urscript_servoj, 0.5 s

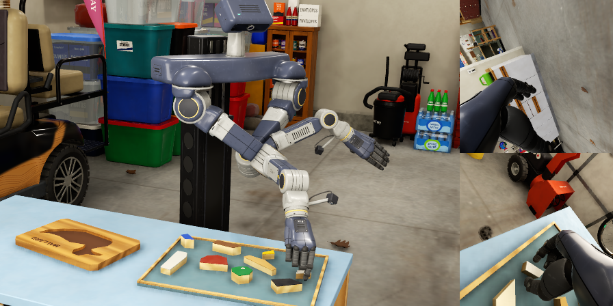R joints -41 56 75 74 -58 -56 7, 618 -232 27, 0 -1 -100, 84 -54 0, 16, tips 15 25 124, 15 69 125, 6 43 74, -10 40 67, -22 39 60. L joints -70 49 100 139 -48 -60 -92, 307 410 165, -18 84 -50, -96 -3 29, 96, tips 15 12 123, 21 -106 124, 4 -106 125, -13 -107 122, -28 -104 102. Torso joints 507. Base. Camera 1586 -1288 706, -75 61 -25, 63 78 3
servoj([-0.7197, 0.9853, 1.3051, 1.2855, -1.0183, -0.9806, 0.1282]) # right
rq_move(212) # right
set_thumb([0.015, 0.025, 0.124]) # right
set_index([0.015, 0.069, 0.125]) # right
set_middle([0.006, 0.043, 0.074]) # right
set_ring([-0.010, 0.040, 0.067]) # right
set_little([-0.022, 0.039, 0.060]) # right
servoj([-1.2215, 0.8538, 1.7505, 2.4288, -0.8352, -1.0430, -1.6095]) # left
rq_move(0) # left
set_thumb([0.015, 0.012, 0.123]) # left
set_index([0.021, -0.106, 0.124]) # left
set_middle([0.004, -0.106, 0.125]) # left
set_ring([-0.013, -0.107, 0.122]) # left
set_little([-0.028, -0.104, 0.102]) # left
set_torso([0.507])
set_base([0.000, 0.000, 0.0000])

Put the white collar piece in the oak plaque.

servoj([-0.7152, 0.9848, 1.3049, 1.2823, -1.0165, -0.9787, 0.1263]) # right
rq_move(229) # right
set_thumb([0.015, 0.029, 0.124]) # right
set_index([0.015, 0.064, 0.125]) # right
set_middle([0.006, 0.044, 0.074]) # right
set_ring([-0.010, 0.041, 0.066]) # right
set_little([-0.021, 0.039, 0.060]) # right
set_base([0.000, 0.000, 0.0001])
